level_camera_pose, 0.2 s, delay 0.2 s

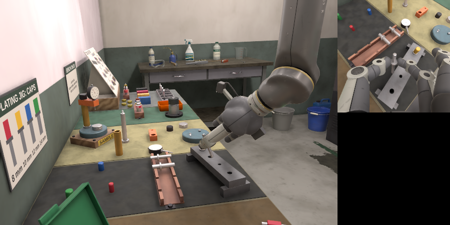R 101 299 680, -57 68 46, 61 -2 79, 12, tips 0 -18 175, 30 95 176, 0 17 178, -30 94 176. Camera 425, -1 30 95, 100 4 0
R525575420443568546561498579012t500500500i500500500m500500500r500500500

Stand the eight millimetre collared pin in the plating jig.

R533577421431544557563497578000t500525488m500462479
